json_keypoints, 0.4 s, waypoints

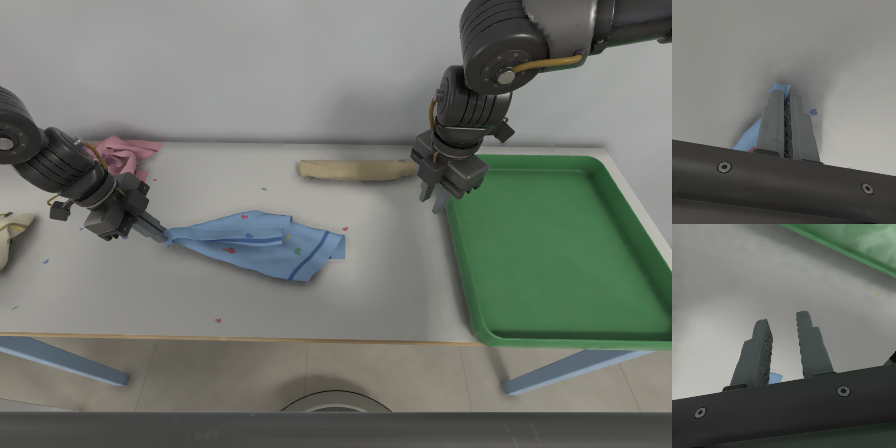R 491 -172 117, 0 0 -100, -83 -55 0, 23. L 470 345 36, -1 -34 -94, 100 -2 0, 3. Base. Head 0 55. Camera 123 1 569, 57 0 -82, 0 -100 0
{"right": {"points": [490.9, -171.7, 236.6, 509.0, -159.9, 116.6, 473.0, -183.7, 116.6]}, "left": {"points": [471.5, 385.3, 149.1, 481.8, 344.4, 36.2, 458.9, 344.9, 36.2]}, "base": [0.0, 0.0, 0.000], "head": [0.001, 0.959]}

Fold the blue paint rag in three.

{"right": {"points": [476.6, -120.4, 223.8, 490.3, -103.9, 103.8, 463.3, -137.6, 103.8]}, "left": {"points": [471.4, 385.1, 149.3, 482.0, 344.2, 36.3, 458.4, 344.7, 36.4]}}
